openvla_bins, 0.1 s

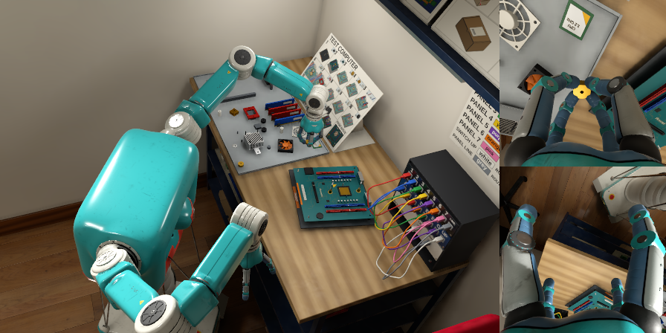R -13 269 1228, -6 68 73, -3 -73 68, 126, tips 0 -73 123, 72 0 123, 0 72 123, -72 0 123. L 224 -95 1801, -5 68 74, 100 6 2, 15, tips 0 13 123, 14 0 122, 0 -15 123, -14 0 123. Base. Camera 1326, 5 -68 -73

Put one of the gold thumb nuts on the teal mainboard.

128 128 128 128 128 128 255 128 128 128 128 128 128 128 128 128 128 128 128 124 135 121 129 112 111 0 128 128 128 128 128 128 128 128 128 128 128 128 128 128 128
